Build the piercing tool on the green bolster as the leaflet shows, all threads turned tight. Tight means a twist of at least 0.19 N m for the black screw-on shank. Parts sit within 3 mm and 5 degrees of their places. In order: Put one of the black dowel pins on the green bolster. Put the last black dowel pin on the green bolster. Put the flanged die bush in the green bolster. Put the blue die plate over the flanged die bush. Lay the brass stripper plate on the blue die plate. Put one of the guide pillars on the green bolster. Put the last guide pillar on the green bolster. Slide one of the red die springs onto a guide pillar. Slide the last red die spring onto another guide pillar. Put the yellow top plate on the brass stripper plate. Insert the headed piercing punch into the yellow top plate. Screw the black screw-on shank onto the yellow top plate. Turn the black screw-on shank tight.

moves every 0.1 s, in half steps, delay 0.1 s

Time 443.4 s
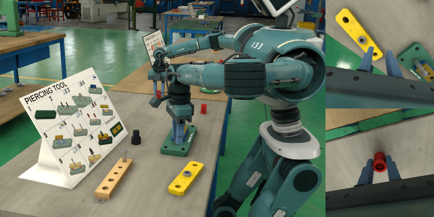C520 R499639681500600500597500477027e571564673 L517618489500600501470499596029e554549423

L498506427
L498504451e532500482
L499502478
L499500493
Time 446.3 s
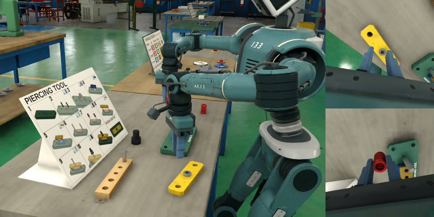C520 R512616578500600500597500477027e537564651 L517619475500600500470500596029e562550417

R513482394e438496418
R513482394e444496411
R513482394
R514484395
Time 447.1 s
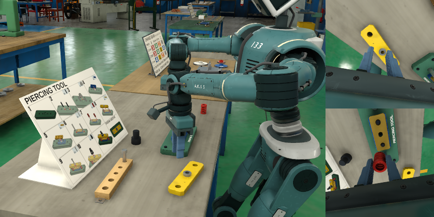C520 R518611536500600500597500478027e519562613 L517619475500600500470500595029e562550417

R504506467
R501506487
hold
hold
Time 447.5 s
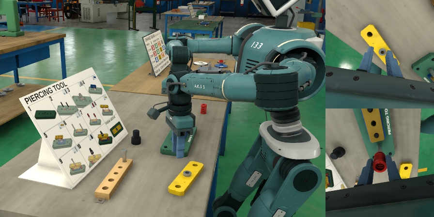C520 R518612534500600500597500477027e518562609 L517619475500600500470500596029e562550417

hold
R500504500
R498508499
R498510499503500499500
R498512499
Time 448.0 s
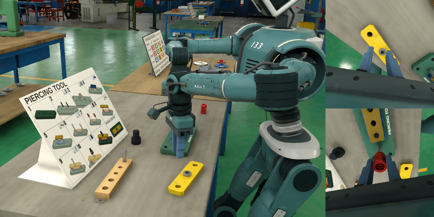C520 R518613534501600501597500477027e518563608 L517619475500600500470500595029e562550417

R500514500
R500514500
R500512500
R500510500
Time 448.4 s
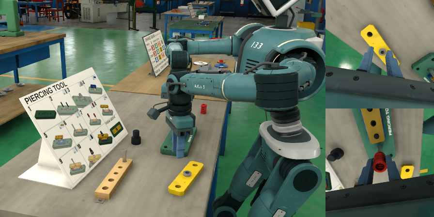C520 R518616534501600501597500477027e518564608 L517619475500600500470500595029e562550417

hold
hold
hold
R500510500
R500522500
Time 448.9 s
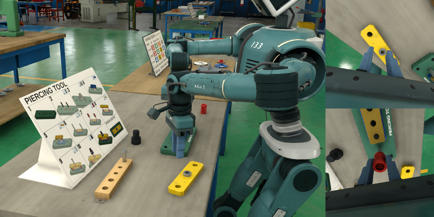C520 R518617534501600501597500478027e519565608 L517619475500600500470500595029e562550417

R500536500
R500544500
R500550500
R500550500
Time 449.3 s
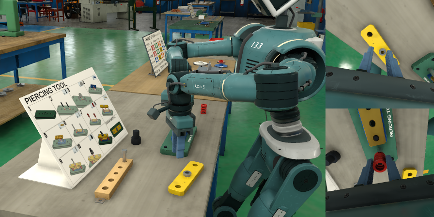C520 R518625534501600501597500478027e519569608 L517619475500600500470500595029e562550417

R500542500
R500534500
R500522500
R498512499
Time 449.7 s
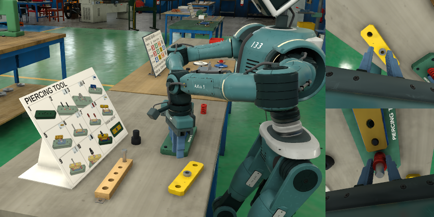C520 R518633534501600501597500477027e520573608 L517619475500600500470500595029e562550417

R498506499
hold
hold
R498502499
R500500500500500500513
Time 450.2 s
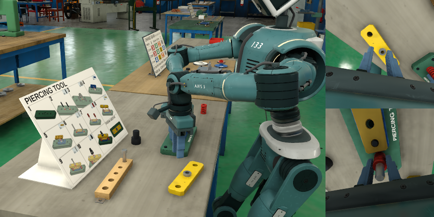C520 R518633534501600501597500477027e520573608 L517619475500600500470500595029e562550417

hold
hold
hold
hold
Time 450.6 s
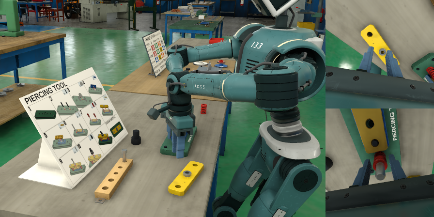C520 R518634534501600501597500477040e520573608 L517619475500600500470500595029e562550417

hold
R500496500
R500484500
R500468500
R499444502
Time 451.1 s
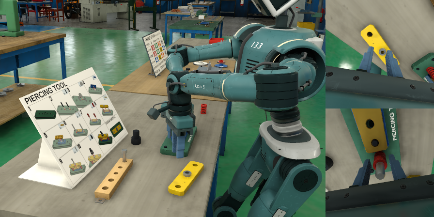C520 R518631534501600501597500478040e519572608 L517619475500600500470500595029e562550417

R499426506
R498428523
R497446545
R494470572500500500500
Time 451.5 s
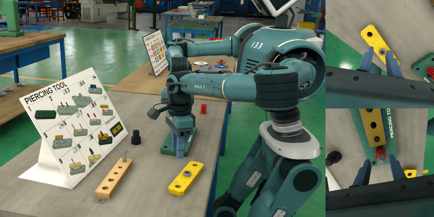C520 R518618537500600501597500478040e519565613 L517619475500600501470500595029e562550417

R492488591
R492498600
R494500600500500500500
R493502602
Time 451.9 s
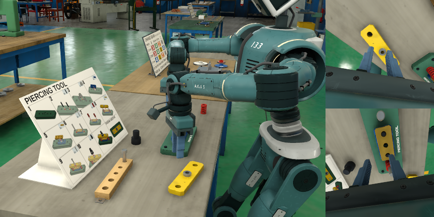C520 R516615558500600500597500478040e525564632 L517619475500600501470500595029e562550417

R493502602500500500500
R492504602
R492506602
R492508602500500500500
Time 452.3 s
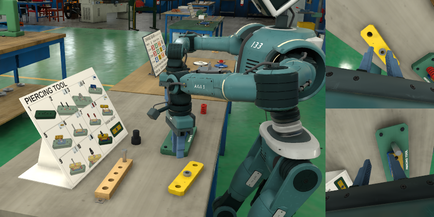C520 R515616577500600500597500478040e537564651 L517619475500600501470500595029e562550417

R492510600e570494569
R494512596e571488562
R495512590e567492552
R495510570500500500500
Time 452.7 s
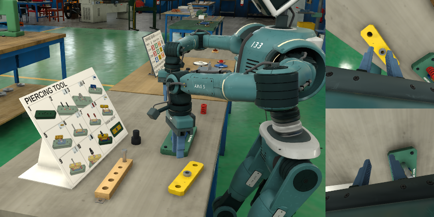C520 R514618597500600500597500478040e552562664 L517619475500600501470500595029e562550417

R495506546
R497502521
R499500506
hold
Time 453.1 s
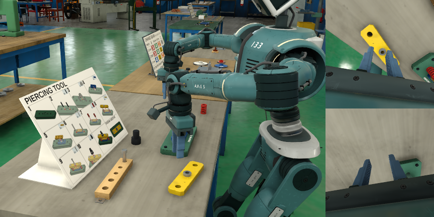C520 R513619605500600500597500478040e556562667 L517619475500600500470500595029e562550417

hold
B498502495
B492507482
B485515463
B479522447
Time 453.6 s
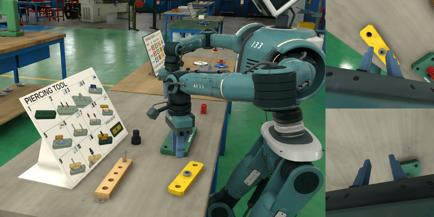C520 R519619607500600500596500473040e565562667 L516619478501600500475500597029e559550417

B476526438
B475526438
B478523445
B483517458
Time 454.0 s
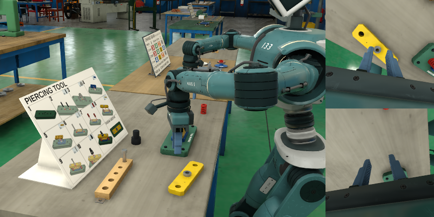C520 R539619611500600500591500458040e597562662 L516619483501600500490500600029e548550417

B491509476
hold
hold
hold
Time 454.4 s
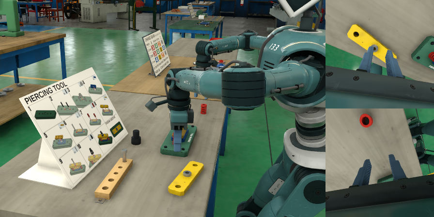C520 R547619612499600500588500453040e605562660 L516619486501600500496500600029e545550418

hold
hold
hold
R501500503 L499500497500500500509
R504504511500496500500 L497500488
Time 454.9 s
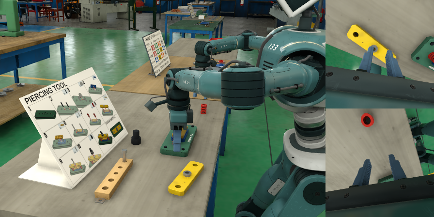C520 R546619612500600500588500453040e605562660 L516619486501600500496500600029e545550418

R510510522500492500506 L494500475500500500534
R517520545500482500500 L489500451
R526528564500474500508 L486502434499500502528
R528534574500472500500 L488502440
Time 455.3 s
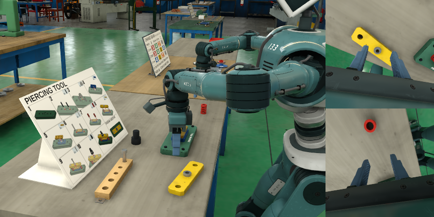C520 R549622619500600500592500461050e613562662 L514619479500600500496500600060e551552412

R528534570500474500500 L491500457
R519528550501480498500 L495500478498500499500
R511520529501488498500
R503512512
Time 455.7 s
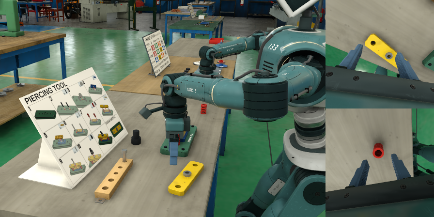C520 R554628631500600500597500477051e621562663 L513619471500600500496500600074e555553410

hold
R500500500
hold
R500500500
R496510498
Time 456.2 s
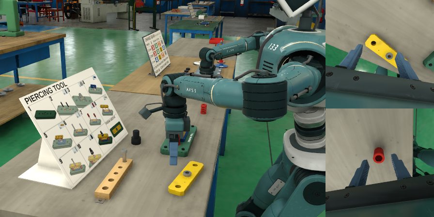C520 R554629632500600500598500478051e621562663 L513619471500600500496500600074e555553410

R495524496499500502490
R495540496
R499546497500500500490
R500538500
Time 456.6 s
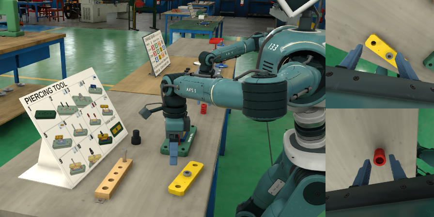C520 R553636631500600500598500478038e620564663 L513619471500600500496500600074e555553410

R500524500
hold
hold
hold
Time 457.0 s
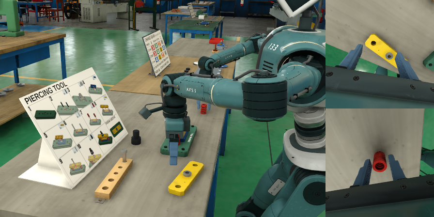C520 R553639631500600500598500478038e619565662 L513619471500600500496500600074e555553410

R500500500500500500462
hold
hold
hold
hold
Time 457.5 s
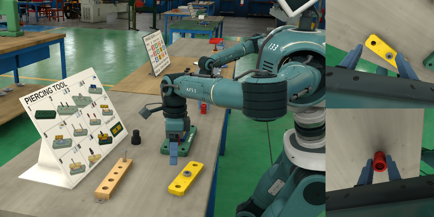C520 R553639631500600500598500478027e619565662 L513619471500600500496500600074e555553410

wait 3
R500490500
R498478495
R491462481
R484454462
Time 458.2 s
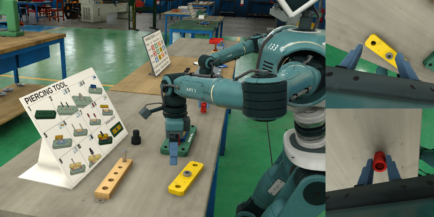C520 R552634629500600500597500478027e619565662 L513619471500600500496500600074e555553410

R473452438
R464456420e427498487
R460458409e412498480
R459460407e409496474
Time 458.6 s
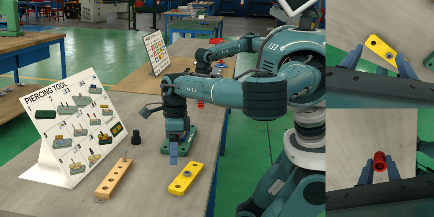C520 R546626615500600500598500478027e605564660 L513619471500600500496500600074e554553410

R459462405e407500467
R459460405499500502500e408494461
R459462405e410494455
R459462407e410488446
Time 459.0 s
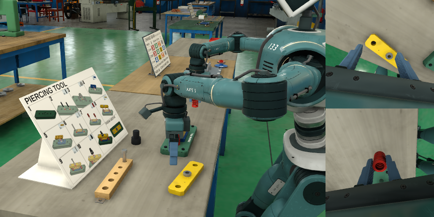C520 R537617593500600500598500478027e586563653 L513619471500600500496500600074e555553410

R459462407
R460466408
R462476413
R467486422
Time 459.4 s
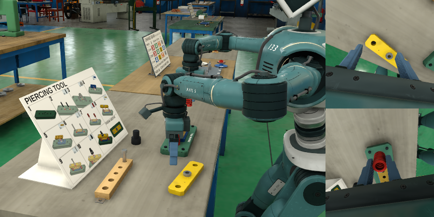C520 R529611576500600500598500478027e569561640 L513619471500600500496500600074e555553410

R476498445
R485504469
R494506489
hold
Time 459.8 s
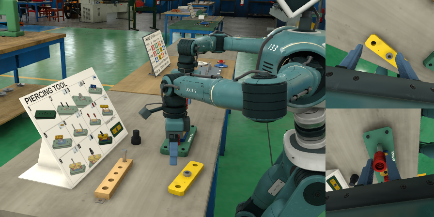C520 R526611568500600500598500478027e564561633 L513619471500600500496500600074e555553410

hold
hold
R502504501
R501508503
R501512503
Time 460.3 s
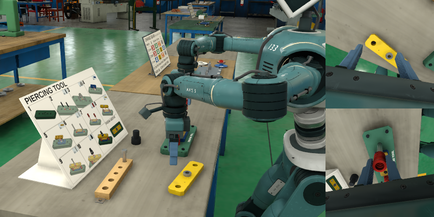C520 R526612568500600500598500478027e564562633 L513619471500600500496500600074e555553410

R501514503
R502516501
R500516500
R500514500
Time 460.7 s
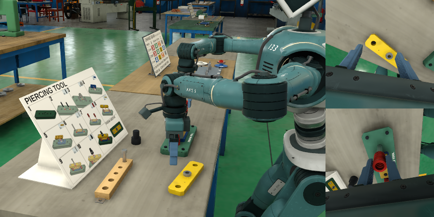C520 R526615569500600500598500478027e564563634 L513619471500600500496500600074e555553410

R500510500
hold
hold
hold
R500510500
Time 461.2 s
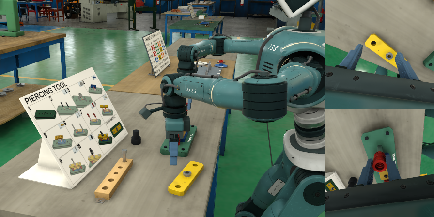C520 R526617569500600500598500478027e564564634 L513619471500600500496500600074e555553410

R500522500
R500536500
R500544500
R502550501
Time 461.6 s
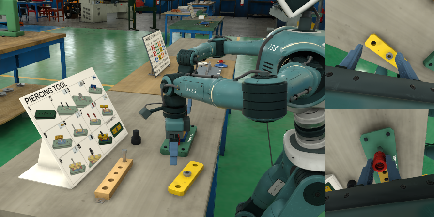C520 R526625569500600500598500478027e565567634 L513619471500600500496500600074e555553410

R502550501
R502542501
R502534501
R500522500
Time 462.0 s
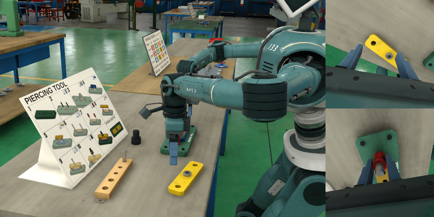C520 R526632569500600500598500478027e565572633 L513619471500600500496500600074e555553410

R500514500
hold
hold
R502502501 L499502502500504500500
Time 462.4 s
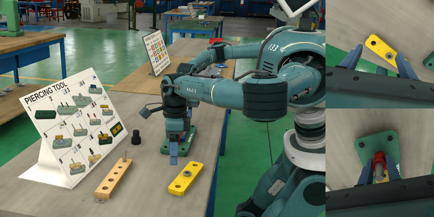C520 R526634569500600500598500478027e565572633 L513619471500600500497500600074e555553410

R502500501501500498513 L501502503500510500500
L503504503500520500500
L506508505500530500500e497496503
L507510508500536500500e497496501
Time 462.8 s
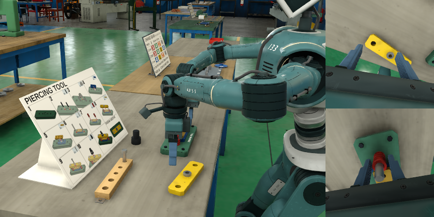C520 R527634569500600500598500478040e565572633 L513620472500600500510500600074e554553410

R500496500 L507510508501538498500e497498501
R500486500 L507510508501540498500e497500503
R498468499 L507510508500540500500
R499444502 L509510509500540500500
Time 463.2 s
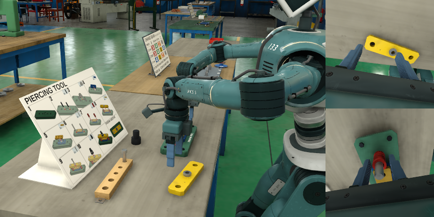C520 R527631569500600500598500478040e565571633 L515622473500600500537500593074e553553411

R500428504 L507510508500540500500
R508430517 L507510508500538500500
R518444534500500500500 L507510508500538500500
R528468559 L507510508501538498500
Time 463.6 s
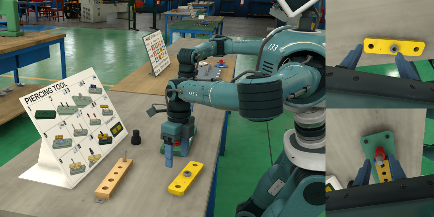C520 R528617572500600500598500478040e567564637 L517624475500600500561500579074e553554411

R535490577 L507510508501540498500
R540504586 L509510509500540500500
R541508589 L509510509500540500500
R541508589 L507510508500538500500
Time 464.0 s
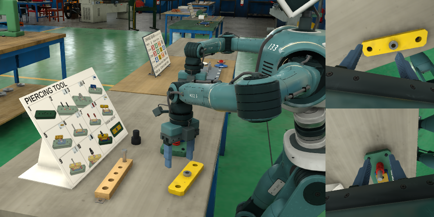C520 R537617592500600500598500478040e581564649 L519627477500600500583500555074e552554412

R541508589e585492549 L507510508500538500500
R539508583e584492542 L507510508500538500500
R537508578e579490533 L508510506500540500500
R529508561 L508510506500540500500
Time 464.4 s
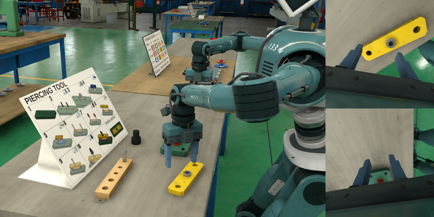C520 R544618607500600500598500478040e599562658 L520628478500600500594500533074e551555413

R520504539 L507510508501540498500
R507502519 L507510508501538498500
L507510508500538500500e493494506
L507510508500540500500
